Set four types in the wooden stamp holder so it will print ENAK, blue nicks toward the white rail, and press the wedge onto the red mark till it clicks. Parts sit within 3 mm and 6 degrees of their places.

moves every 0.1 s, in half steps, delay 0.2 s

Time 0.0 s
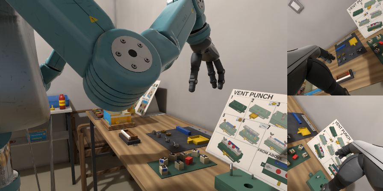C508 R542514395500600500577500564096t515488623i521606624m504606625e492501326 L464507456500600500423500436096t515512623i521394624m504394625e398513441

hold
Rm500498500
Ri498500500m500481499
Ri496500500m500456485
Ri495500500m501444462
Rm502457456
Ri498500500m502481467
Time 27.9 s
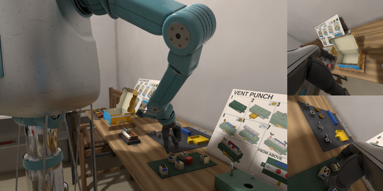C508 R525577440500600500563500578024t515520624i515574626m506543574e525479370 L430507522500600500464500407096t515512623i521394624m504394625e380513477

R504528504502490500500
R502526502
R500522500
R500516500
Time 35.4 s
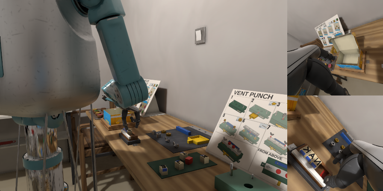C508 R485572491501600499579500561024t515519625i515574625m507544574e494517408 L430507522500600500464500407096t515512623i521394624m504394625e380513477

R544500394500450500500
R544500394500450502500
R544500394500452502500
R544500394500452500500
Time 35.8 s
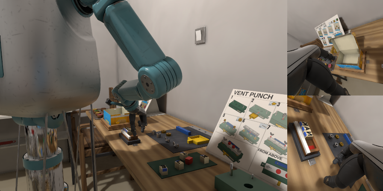C508 R494571468501600500552500585024t515519625i515574625m507544574e515501385 L430507522500600500464500407096t515512623i521394624m504394625e380513477

R544500394500452500500
R544500394500450502500
R544502400500454502500
R538504409498458502500e532416499
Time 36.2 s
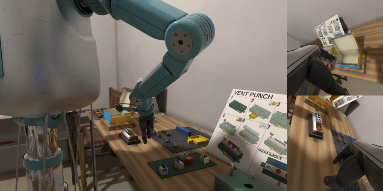C508 R504571445501600501519499598024t515519625i515574625m507544574e530476375 L430507522500600500464500407096t515512623i521394624m504394625e380513477

R533506417498462500500e522436503
R531510427500466500500
R527514435500470500500
R522518443498474500500e502490500
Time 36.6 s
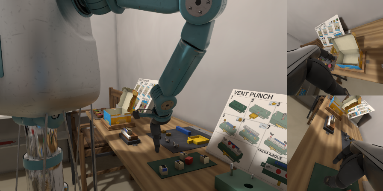C508 R511572428500600501491500600024t515519625i515574625m507544574e535462374 L430507522500600500464500407096t515512623i521394624m504394625e380513477

R518524459498482502500e500504502
R511524476500488502500
R504514490
R500504498
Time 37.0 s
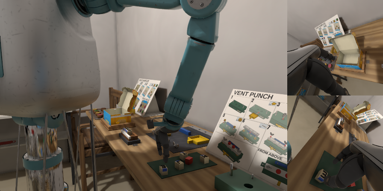C508 R515577418500600500476500597024t515519625i515574625m507544574e535462374 L430507522500600500464500407096t515512623i521394624m504394625e380513477

hold
hold
R498512500
R498524500500500498500
R498528500
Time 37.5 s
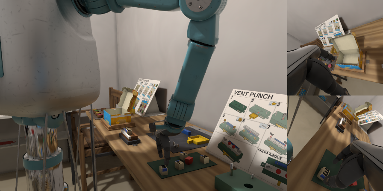C508 R515578418500600500476500597024t515519625i515574625m507544574e534463373 L430507522500600500464500407096t515512623i521394624m504394625e380513477

R500526500
R500522500
R500516500
hold
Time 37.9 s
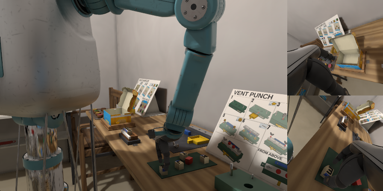C508 R514583418500600500476500597024t515519625i515574625m507544574e531469372 L430507522500600500464500407096t515512623i521394624m504394625e380513477

R500502500
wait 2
Rt500506500i500495500
hold
Ri500495500
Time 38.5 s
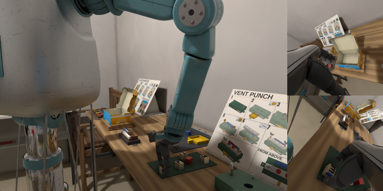C508 R514585418500600500476500597024t515520625i515574625m507544574e531470372 L430507522500600500464500407096t515512623i521394624m504394625e380513477

Rt500505500i500495500
Rt500505500i500495500
Rt500505500i500495500
Rt500502500i500494500
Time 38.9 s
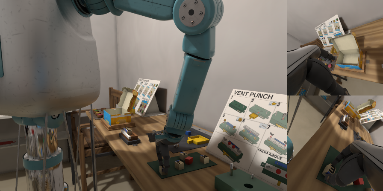C508 R514585418500600500476500597014t515526625i515568626m507544574e531470372 L430507522500600500464500407096t515512623i521394624m504394625e380513477

Rt500506498i500494498
Rt501512496i502488496m500500497
Rt502518494i503484494
R500490500m500500497
R500472500t501517495i502484495m500500497
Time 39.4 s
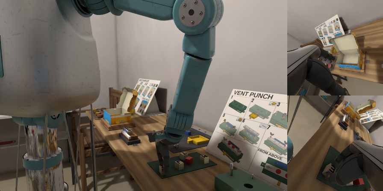C508 R514585418500600500476500597010t515528624i515564625m507544572e531470372 L430507522500600500464500407096t515512623i521394624m504394625e380513477

R498454508500504500500m500500497
R491440524502512500500m500500497
R482442541502520500500
R478460553500526500500m500500497e513484519
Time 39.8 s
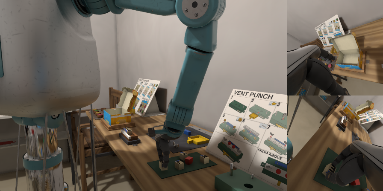C508 R514579419500600500477500597010t515529624i515564625m507544569e533465372 L430507522500600500464500407096t515512623i521394624m504394625e380513477

R476476561500530500500e505510516
R475482569500534500500e498528510
R467488583500542500500m500500497
R460494597500548500500
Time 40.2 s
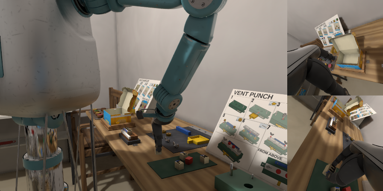C508 R509570431501600501497499600010t515529624i515564625m507544566e535462376 L430507522500600500464500407096t515512623i521394624m504394625e380513477

R456498602500552502500
R456500604500552502500
R456500602500552500500
R456500604500552500500e416630561
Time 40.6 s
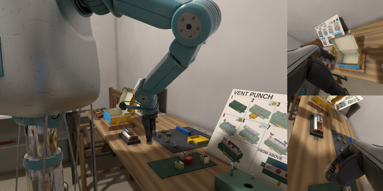C508 R501569451500600501532499595010t515529624i515564625m507544563e526485377 L430507522500600500464500407096t515512623i521394624m504394625e380513477

R456500604500552500500e407618580
R458500606500552500500e398604596
R458502604500552500500e392584608
R458504600500552498500e393562614
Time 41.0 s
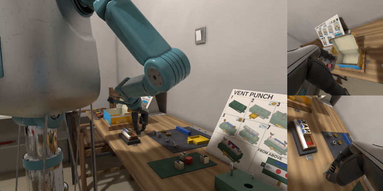C508 R492569474500600500565500576010t515529624i515564625m507544563e506510392 L430507522500600500464500407096t515512623i521394624m504394625e380513477

R460506593500546498500e406538608
R467510575502536500500e428518593
R478516549502524500500e461504565
R489520526500514500500
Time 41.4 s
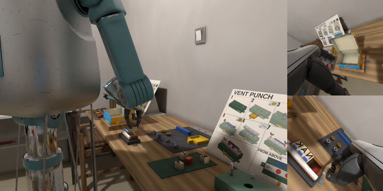C508 R484569492500600500586500552010t515529624i515564625m507544563e490519410 L430507522500600500464500407096t515512623i521394624m504394625e380513477

R496514510
hold
hold
hold
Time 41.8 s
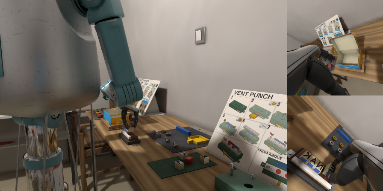C508 R481573499500600500591500541010t515529624i515564625m507544563e484519420 L430507522500600500464500407096t515512623i521394624m504394625e380513477

hold
R500510498500498498500
R500518498500496496500
R498518500498496498500
R498512500
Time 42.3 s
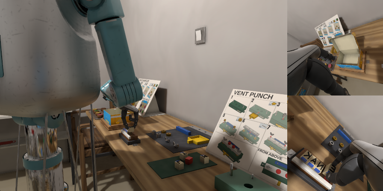C508 R481574499501600500591499542010t515529624i515564625m507544563e484519420 L430507522500600500464500407096t515512623i521394624m504394625e380513477

R500508500
R500508500
R500510500
R500512502
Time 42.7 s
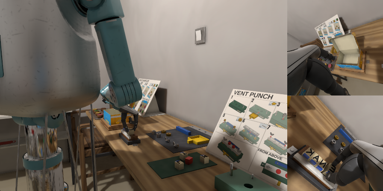C508 R481577499501600499590499543010t515529624i515564625m507544563e484519420 L430507522500600500464500407096t515512623i521394624m504394625e380513477

R498510504
R498508508
hold
hold
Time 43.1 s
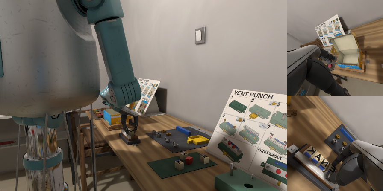C508 R481579499501600499590499543010t515529624i515564625m507544563e483519421 L430507522500600500464500407096t515512623i521394624m504394625e380513477

hold
Rt500509498i501492498
Rt500501500i500500501
Rt500499500i500501500
Rt500498500i500501500
R500502500i500502499
Rt500498500i500503500
Rt500493500i500507500m500499504
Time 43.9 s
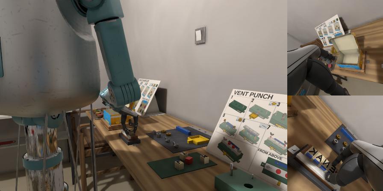C508 R481579500501600499590499543013t515526624i515566625m507544563e483519421 L430507522500600500464500407096t515512623i521394624m504394625e380513477

Rt500492500m500499506
Rt500495500m500500506
Rm499500506
Ri500501500m499500506
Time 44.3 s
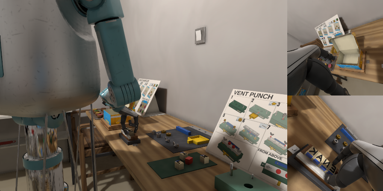C508 R481579500501600499590499543021t515521624i515572625m507543566e483519421 L430507522500600500464500407096t515512623i521394624m504394625e380513477

hold
R500490500
R500472500m500501501
R513464486500498500500
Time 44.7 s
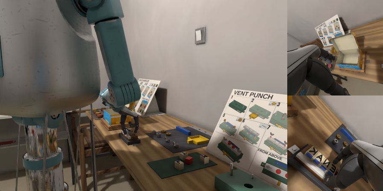C508 R481579500501600499590499543024t515520624i515574625m506543574e483519421 L430507522500600500464500407096t515512623i521394624m504394625e380513477

R533468463500494500500
R554478440500490500500e563490432
R569488427500488500500e573482419
R573494423500488500500e575472413
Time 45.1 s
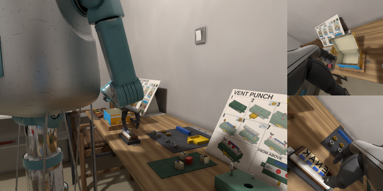C508 R485572495501600500589499545024t515520624i515574625m506543574e490518413 L430507523500600500464500407096t515512623i521394624m504394625e380513477

R573496421500488500500e571462413
R573498421500488500500e571452415
R575500421500488500500e569442419
R575500421500488500500e567430425
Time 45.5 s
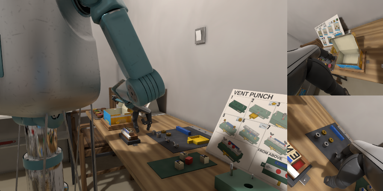C508 R500571478501600500585499553024t515520624i515574625m506544574e506511394 L430507522500600500464500407096t515512623i521394624m504394625e380513477

R573500421500488500500e565420430
R573502419500488500500
R573502421500488500500
R575502421500488502500
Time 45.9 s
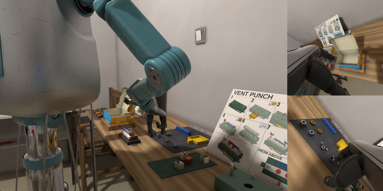C508 R516571462501600500579499561024t515520624i515574625m506544574e519495379 L430507522500600500464500407096t515512623i521394624m504394625e380513477

R575504421500488502500
R569510425500488500500
R561516434500490500500e524442491
R546522450500492500500
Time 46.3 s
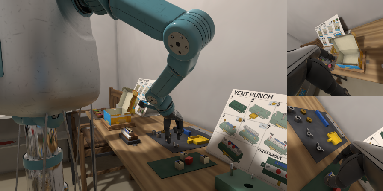C508 R532572445500600501574499568024t515520624i515574625m506544574e529476372 L430507522500600500464500407096t515512623i521394624m504394625e380513477

R531526467
R517522481
R504512492
hold
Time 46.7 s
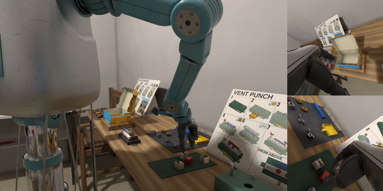C508 R540577436500600501570499571024t515520624i515574625m506544574e529473371 L430507522500600500464500407096t515512623i521394624m504394625e380513477

hold
R500500500
R500506500
R500518500498498500500
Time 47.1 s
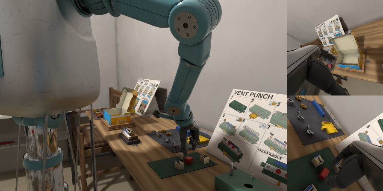C508 R541577435500600501570499571024t515520624i515574625m506544574e529474371 L430507522500600500464500407096t515512623i521394624m504394625e380513477

R500526500
R500526502
R500524500
R500518500
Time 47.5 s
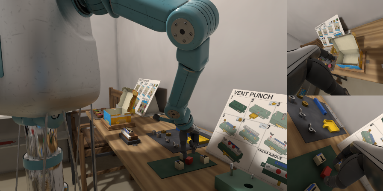C508 R541581435500600500570500572024t515520624i515574625m506544574e528477371 L430507522500600500464500407096t515512623i521394624m504394625e380513477

R500512500
R500506500
hold
hold
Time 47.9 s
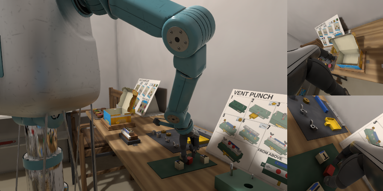C508 R541585435500600500570500572024t515520624i515574625m506544574e525481371 L430507522500600500464500407096t515512623i521394624m504394625e380513477

Rt500503500i500497500
Rt500505500i500495500
Rt500505500i500495500
Rt500504500i500495500
Rt500504500i500495500
Rt500504500i500495500
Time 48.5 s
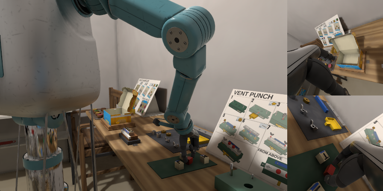C508 R540585435500600500570500572017t515524624i515570625m506544574e525481371 L430507522500600500464500407096t515512623i521394624m504394625e380513477

Rt500504500i500494500
Rt500504500i500494500
Rt500503499i500496499
Rt501509497i502491497m500500498
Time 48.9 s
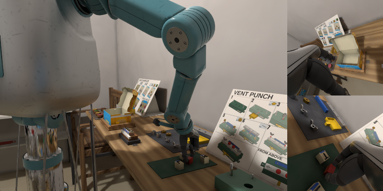C508 R540585435500600500570500572012t515527625i515566626m506544574e525481371 L430507522500600500464500407096t515512623i521394624m504394625e380513477

Rt501516495i502485494m500500497
Rt501517495i502484495
R500496500t501517495i502484495m500500497
R500482500m500500497
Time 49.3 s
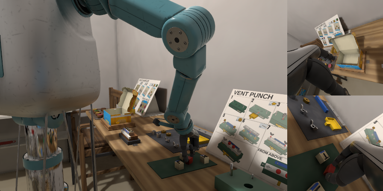C508 R540585435500600500570500572010t515528624i515563625m506544572e525481371 L430507522500600500464500407096t515512623i521394624m504394625e380513477

R500464502m500500497
R492446512500502500500m500500497
R477436525500504500500
R456444546500508500500m500500497
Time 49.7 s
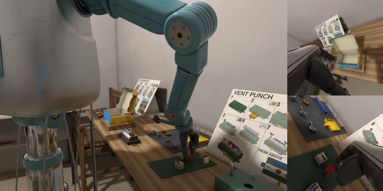C508 R540580435500600500570500572010t515528624i515563625m506544569e528475371 L430507522500600500464500407096t515512623i521394624m504394625e380513477

R437460564500512500500e493532516
R427478575500514500500m500500497e475570519
R425488577500514500500
R425496579500514500500
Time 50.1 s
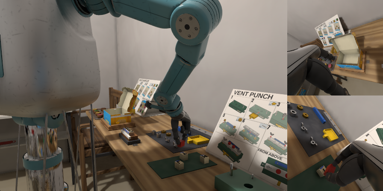C508 R530569446500600500575500567010t515528624i515563625m506544566e528479374 L430507522500600500464500407096t515512623i521394624m504394625e380513477

R425498579500514500500m500501498
R425498579500514500500
R425500579500514500500e435584570
R425502579500514500500e433574577
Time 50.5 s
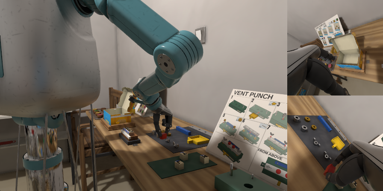C508 R514568463500600500581500558010t515528624i515563625m506545563e515501383 L430507522500600500464500407096t515512623i521394624m504394625e380513477

R425502579502514500500e429564583
R423502577500514500500e427552585
R425502575500514500500e427542587
R433504569500512500500e433530579
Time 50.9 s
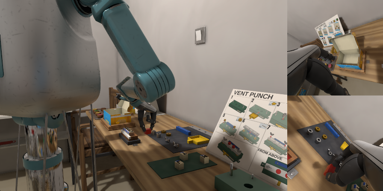C508 R498568479500600500587500550010t515529624i515563625m506545563e501514400 L430507522500600500464500407096t515512623i521394624m504394625e380513477

R444508560502510500500e443518568
R460514540502508500500
R477520523
R492514510
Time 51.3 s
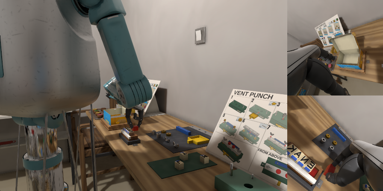C508 R485570493500600500591499542010t515529624i515563625m506545563e488519415 L430507522500600500464500407096t515512623i521394624m504394625e380513477

R500506502500500500500
hold
hold
hold
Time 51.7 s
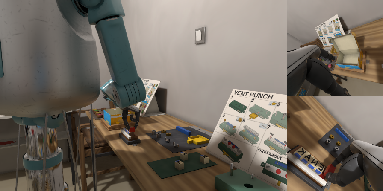C508 R483572495501600500591499541010t515529624i515563625m506545563e487519416 L430507522500600500464500407096t515512623i521394624m504394625e380513477

hold
R496508500504502492500
R494516498507502484500
R494518498507502482500
R496516498507502484500
R498512500
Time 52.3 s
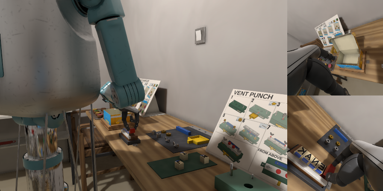C508 R483574495508600503591492540010t515529624i515563625m506545563e485520416 L430507522500600500464500407096t515512623i521394624m504394625e380513477

R498508500
R498504500
R496502498
R498504498
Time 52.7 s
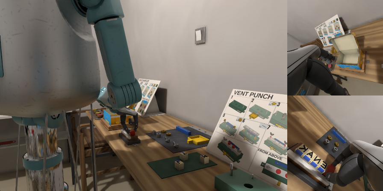C508 R483576495513599505591486539010t515529624i515563625m506545563e483520416 L430507522500600500464500407096t515512623i521394624m504394625e380513477

R500506500498500504500
R504508500496500510500
R506508502493500514500
R508508504493500514500
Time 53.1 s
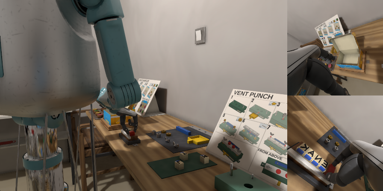C508 R482578495511599504591488539010t515529624i515563625m506545563e483520416 L430507522500600500464500407096t515512623i521394624m504394625e380513477

R506506504495498514500
hold
R502502500498500504500
hold
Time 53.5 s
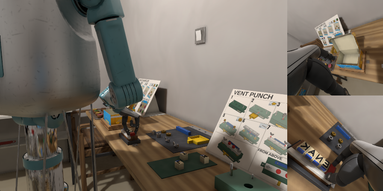C508 R483579495501600500592499540010t515529624i515563625m506545563e485520416 L430507522500600500464500407096t515512623i521394624m504394625e380513477

R500502500
Rt502520494i503481493
R500504500t504528489i505473488
R500508500t504530489i506472488
